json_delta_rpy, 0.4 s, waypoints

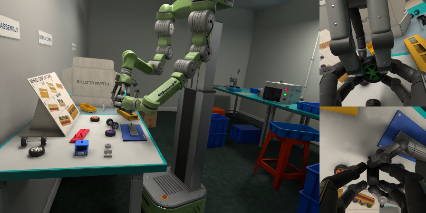R 487 78 931, 29 24 -93, -25 95 17, 19, tips 19 -17 147, 18 18 147, -18 18 147, -18 -18 146. L 491 87 916, 28 -94 -19, -86 -15 -49, 30, tips 19 23 146, 18 -23 146, -18 -22 145, -18 23 145. Base. Camera 828 1107 1159, -49 -84 -22, -87 49 9

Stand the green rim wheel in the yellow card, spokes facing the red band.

{"right": {"position": {"x": -0.2, "y": -0.1, "z": 0.7}, "grip": 0.00, "thumb": {"thumb_x": -0.8, "thumb_y": 28.9, "thumb_z": -15.5}, "index": {"index_x": 0.0, "index_y": -41.4, "index_z": -25.2}, "middle": {"middle_x": 0.0, "middle_y": -40.7, "middle_z": -24.3}, "ring": {"ring_x": 0.0, "ring_y": 40.1, "ring_z": -24.2}}, "left": {"position": {"x": 0.1, "y": -0.1, "z": 0.0}, "grip": 0.26, "thumb": {"thumb_x": 0.2, "thumb_y": 2.1, "thumb_z": 0.2}, "index": {"index_x": 0.0, "index_y": -1.1, "index_z": 0.0}, "middle": {"middle_x": 0.0, "middle_y": -1.1, "middle_z": 0.1}, "ring": {"ring_x": 0.0, "ring_y": 2.0, "ring_z": 0.4}}, "base": {"forward": 0.1, "left": 0.0, "turn_left": 0.0}}
